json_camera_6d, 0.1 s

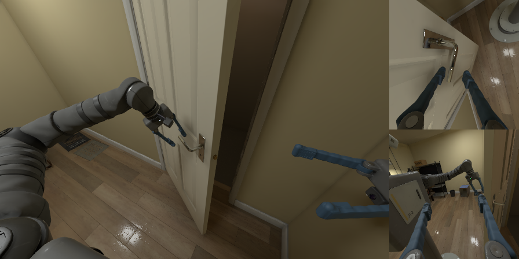R 231 90 274, -96 -9 25, 26 -57 78, 124. L -75 37 596, 41 58 70, -74 66 -11, 47. Camera 1440, 0 -79 -61
{"right": {"position": [0.231, 0.090, 0.274], "rotation": [-0.071, -0.813, -0.577, 0.256, -0.574, 0.777], "gripper": 0.124}, "left": {"position": [-0.075, 0.037, 0.596], "rotation": [0.525, 0.475, -0.706, -0.745, 0.658, -0.110], "gripper": 0.047}}

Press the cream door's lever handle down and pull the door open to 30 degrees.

{"right": {"position": [0.231, 0.090, 0.274], "rotation": [-0.072, -0.813, -0.577, 0.256, -0.574, 0.777], "gripper": 0.124}, "left": {"position": [-0.109, 0.028, 0.565], "rotation": [0.525, 0.485, -0.699, -0.749, 0.654, -0.109], "gripper": 0.087}}
